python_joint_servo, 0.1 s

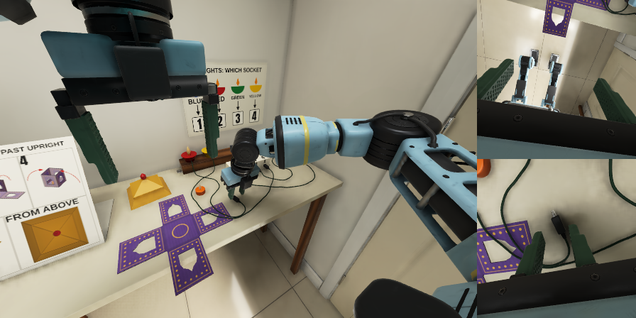R joints -39 136 70 98 89 -70 51, 600 -238 825, 24 2 -97, 6 -100 0, 34. L joints 160 2 -81 75 122 -107 80, 429 -48 1104, 0 0 -100, 0 -100 0, 110. Torso joints 279. Base. Camera 231 -43 1205, 76 -42 -50, -48 -88 0
right.servo_j([-0.681, 2.381, 1.219, 1.712, 1.559, -1.227, 0.890])
right.gripper.move(0.034)
left.servo_j([2.789, 0.034, -1.421, 1.306, 2.137, -1.861, 1.404])
left.gripper.move(0.110)
torso.move(0.279)
base.move(0.000, 0.000, 0.000)

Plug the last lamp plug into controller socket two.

right.servo_j([-0.708, 2.373, 1.218, 1.679, 1.578, -1.184, 0.690])
